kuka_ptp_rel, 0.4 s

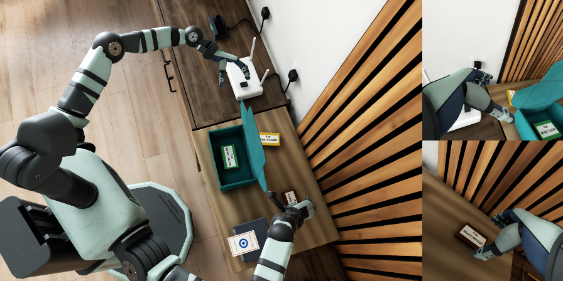R joints 143 66 28 112 43 15 -25, 523 -366 98, 13 21 -97, 91 -41 3, 72, tips 13 -3 104, 18 81 105, 3 82 105, -11 82 102. L joints 110 26 30 60 -39 -39 13, 628 79 191, -32 -80 -50, -93 37 0, 81, tips 13 10 103, 18 -89 104, 3 -90 105, -11 -90 102. Torso joints 661. Base. Camera 215 -296 1135, 21 25 -94, 77 -63 0

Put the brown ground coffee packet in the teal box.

R: PTP_REL {A1 -6.17, A2 -0.11, A3 -1.30, A4 -3.67, A5 -7.64, A6 1.01, A7 -3.57}
R: GRIP(72.5)
L: PTP_REL {A1 0.08, A2 0.02, A3 -0.05, A4 0.12, A5 0.00, A6 0.06, A7 -0.03}
